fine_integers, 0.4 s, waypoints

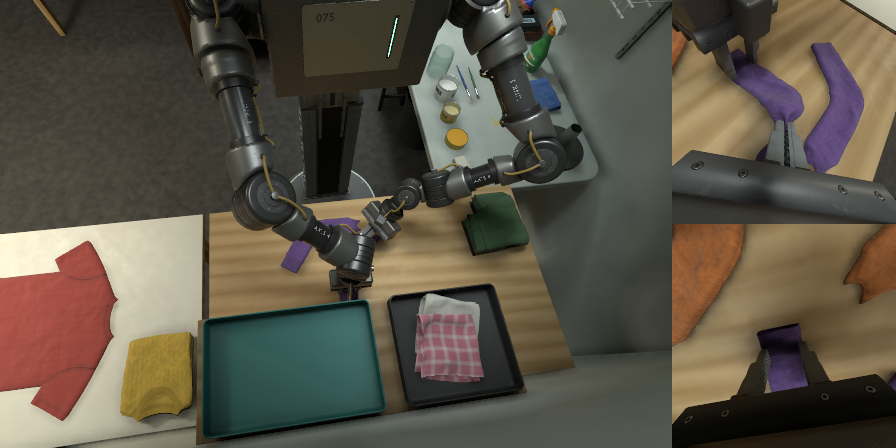R 530 -46 815, 6 0 -100, -4 -100 0, 40. L 400 13 841, 29 -61 -74, -90 -43 0, 3. Base. Camera 734 -165 1831, -37 11 -92, 16 99 5
53045,-4579,81459,-31377,605,-1004,4036,39966,1327,84117,22181,-13909,8554,307,0,0,0

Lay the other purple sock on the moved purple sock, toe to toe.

53047,-4629,81334,-31377,598,-997,3153,40002,1336,84083,22178,-13912,8548,136,2,0,0
